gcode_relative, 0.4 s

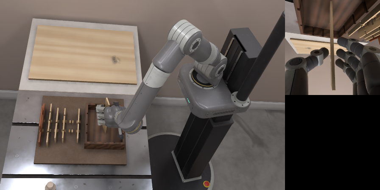R 530 23 1050, 11 -71 -70, 99 9 7, 17, tips 0 -21 176, 30 19 178, 0 19 178, -30 19 178. Base. Camera 855 967 2384, -30 -58 -76, -95 28 16

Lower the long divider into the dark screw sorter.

G91 G1 X-0.6 Y-6.2 Z0.1 A26.4 B0.5 C0.4 S17.2
